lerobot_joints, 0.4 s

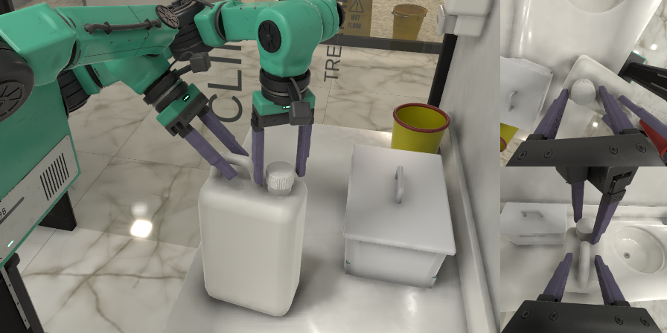R joints 144 -9 -109 87 -80 76 98, 420 116 303, 71 -9 -69, -12 -99 1, 42. L joints 111 28 -92 62 -77 106 -25, 495 107 304, -1 0 -100, -87 -49 0, 58. Torso joints 824. Camera 585 -489 760, -18 78 -60, 97 22 0
{"right_j1.pos": 144.2, "right_j2.pos": -9.0, "right_j3.pos": -108.8, "right_j4.pos": 87.1, "right_j5.pos": -80.0, "right_j6.pos": 75.6, "right_j7.pos": 97.6, "right_grip.pos": 53, "left_j1.pos": 111.5, "left_j2.pos": 27.5, "left_j3.pos": -92.2, "left_j4.pos": 61.8, "left_j5.pos": -76.6, "left_j6.pos": 105.9, "left_j7.pos": -25.1, "left_grip.pos": 73, "t1.pos": 824.0}

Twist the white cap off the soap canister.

{"right_j1.pos": 143.9, "right_j2.pos": -9.3, "right_j3.pos": -109.2, "right_j4.pos": 87.6, "right_j5.pos": -80.4, "right_j6.pos": 75.2, "right_j7.pos": 98.4, "right_grip.pos": 53, "left_j1.pos": 110.9, "left_j2.pos": 27.8, "left_j3.pos": -92.3, "left_j4.pos": 62.4, "left_j5.pos": -76.8, "left_j6.pos": 105.3, "left_j7.pos": -24.7, "left_grip.pos": 73, "t1.pos": 824.0}
